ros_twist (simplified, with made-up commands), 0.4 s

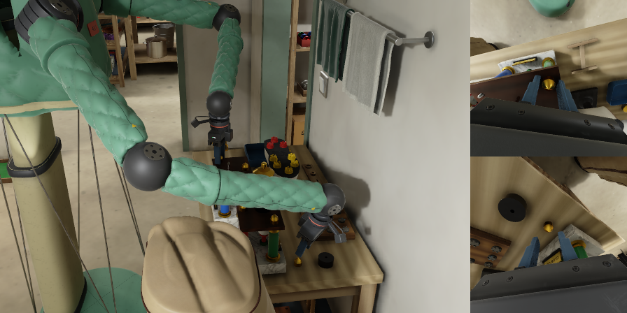R 801 -487 70, -24 19 -95, -62 -78 0, 38. L 558 -110 183, -1 1 -100, 35 94 0, 34. Base. Camera 549 -1619 980, 4 88 -46, 100 -4 0

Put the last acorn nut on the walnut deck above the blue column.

right_twist: {linear: {x: 0.001, y: 0.000, z: -0.001}, angular: {x: 0.00, y: 0.00, z: 0.00}}
right_gripper: {position: 0.038}
left_twist: {linear: {x: -0.001, y: 0.000, z: -0.001}, angular: {x: 0.01, y: 0.00, z: 2.06}}
left_gripper: {position: 0.034}
cmd_vel: {linear: {x: 0.000, y: 0.000}, angular: {z: 0.000}}
